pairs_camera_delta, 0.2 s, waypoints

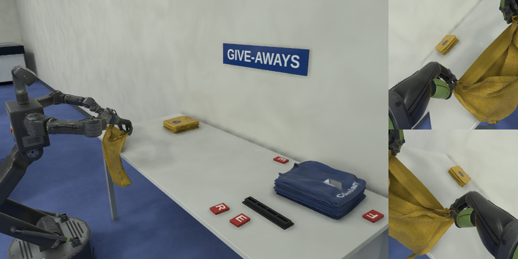R -450 27 2103, 14 87 47, 59 -46 66, 0, tips 17 52 119, 23 60 127, 3 55 125, -13 50 122, -27 52 109. L -603 -36 2313, 21 91 36, -94 29 -19, 0, tips 15 -49 120, 21 -60 126, 4 -57 125, -12 -51 122, -27 -53 110. Base. Camera 828, -3 -94 -34

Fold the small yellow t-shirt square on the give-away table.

R: position x=+1 y=+1 z=+0 rotation rx=+0.0 ry=+0.0 rz=+0.1 thumb thumb_x=+5 thumb_y=+29 thumb_z=-20 index index_x=-4 index_y=-29 index_z=-14 middle middle_x=+1 middle_y=-12 middle_z=-6 ring ring_x=+0 ring_y=+0 ring_z=+0 little little_x=+0 little_y=+0 little_z=+0 | L: position x=+1 y=+0 z=+0 rotation rx=+0.0 ry=+0.0 rz=+0.0 thumb thumb_x=+6 thumb_y=-30 thumb_z=-20 index index_x=-2 index_y=+28 index_z=-13 middle middle_x=+1 middle_y=+13 middle_z=-7 ring ring_x=+0 ring_y=-1 ring_z=+0 little little_x=+0 little_y=+0 little_z=+0 | base forward=+51 left=+1 turn_left=+0.0
